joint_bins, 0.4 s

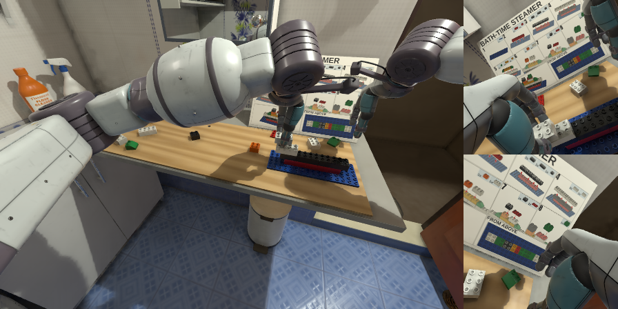R joints 150 52 -110 102 69 -71 71, 842 -276 108, 0 0 -100, 96 -28 0, 58, tips 21 19 153, 34 97 154, 9 97 155. L joints 120 27 -71 114 51 -99 76, 731 -44 115, 5 -2 -100, -100 1 -5, 25, tips 21 -34 153, 33 -79 154, 9 -80 154. Torso joints 278. Base. Head 11 38. Camera 263 17 390, 77 16 -61, 20 -98 0

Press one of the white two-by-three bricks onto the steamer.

126 129 127 122 129 131 124 124 128 128 128 128 128 128 128 128 128 127 105 122 112 123 135 125 23 128 128 128 128 128 128 128 128 128 129 128 128 128 128 128
